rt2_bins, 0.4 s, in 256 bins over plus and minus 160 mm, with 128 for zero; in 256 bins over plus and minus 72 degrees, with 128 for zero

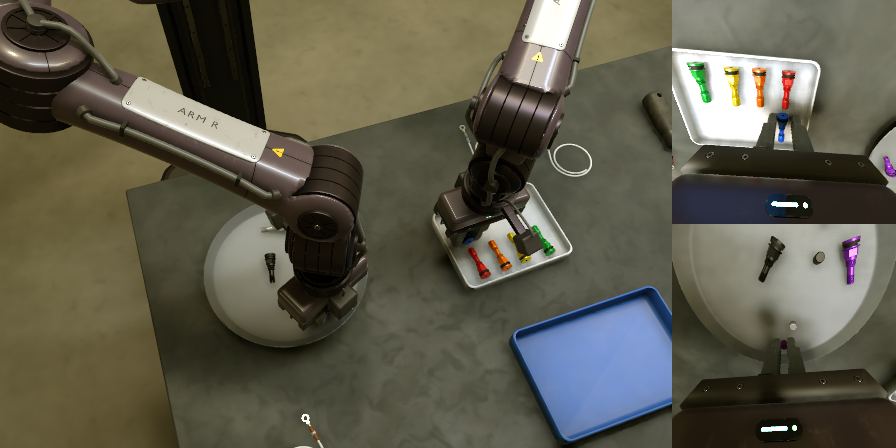R 542 23 20, 0 0 -100, -42 91 0, 9. L 496 256 20, -5 0 -100, 3 -100 0, 21. Base. Camera 837 -70 824, -45 17 -88, 32 95 1

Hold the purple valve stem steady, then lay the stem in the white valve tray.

0 128 127 141 128 128 128 255 128 128 143 128 128 128 207 128 128 128
